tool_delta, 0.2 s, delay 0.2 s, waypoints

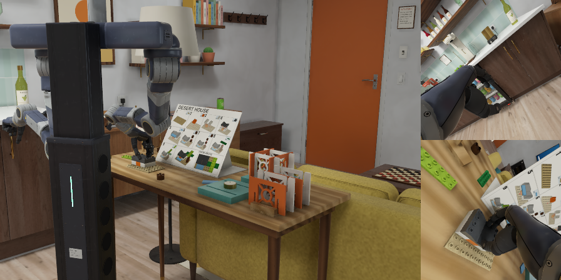R -302 471 1950, 25 94 -24, 68 0 74, 33, tips 18 23 125, 24 71 126, 7 71 125, -10 40 66, -22 39 59. L -875 381 1926, -31 90 32, 62 45 -65, 46, tips 15 -16 124, 24 -77 126, 6 -78 126, -10 -40 66, -21 -39 59. Base. Camera 523, 0 20 98, 100 0 0

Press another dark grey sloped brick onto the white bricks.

R492500492499500500501t506500500i500501500m500503501r500500500l500500500 L501500499501500500499t500499501r500499499l501500499 B500500500
